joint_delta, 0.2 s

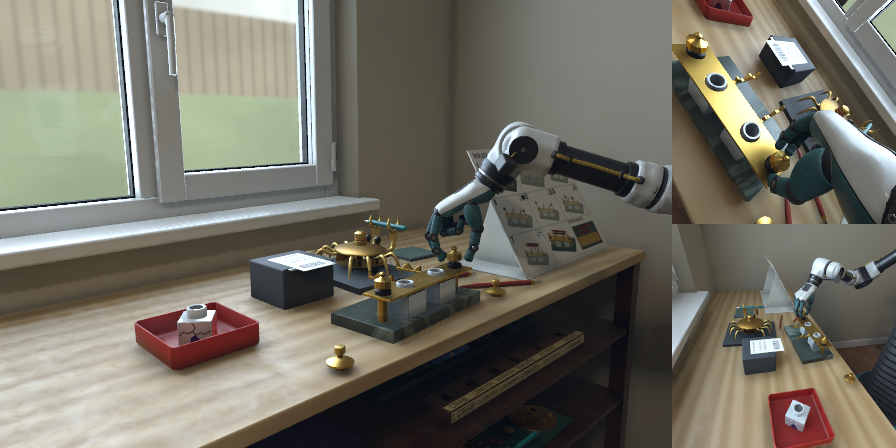R joints 15 42 99 39 -71 5, 507 -441 89, -1 -1 -100, 100 2 -1, 31, tips 15 24 124, 24 70 125, 6 70 125, -9 40 65, -21 39 59. Torso joints 318. Base. Camera 383 517 317, 34 -92 -18, -94 -34 -2

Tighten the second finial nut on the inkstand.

R545543426716487210493t500505500i499494500m500496500r500501501l500500500 B500500500
